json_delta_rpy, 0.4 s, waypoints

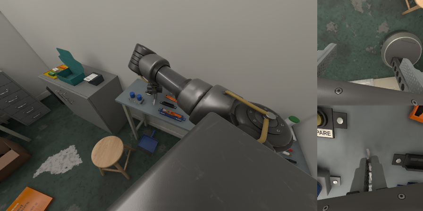R 588 -428 886, 0 0 -100, -74 -67 0, 7. L 373 522 1172, 0 0 -100, 0 -100 0, 110. Base. Head -41 49. Camera 110 -52 1485, 50 -43 -75, -65 -76 0

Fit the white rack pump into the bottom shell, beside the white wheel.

{"right": {"position": {"x": -81.7, "y": 0.6, "z": 27.2}, "rotation": {"roll": 0.0, "pitch": -0.1, "yaw": 29.2}, "grip": 0.04}, "left": {"position": {"x": -0.8, "y": 1.0, "z": -0.4}, "rotation": {"roll": 0.0, "pitch": -0.1, "yaw": 0.0}}, "base": {"forward": -0.2, "left": 0.0, "turn_left": 0.0}, "head": {"pan": 0.1, "tilt": 0.0}}
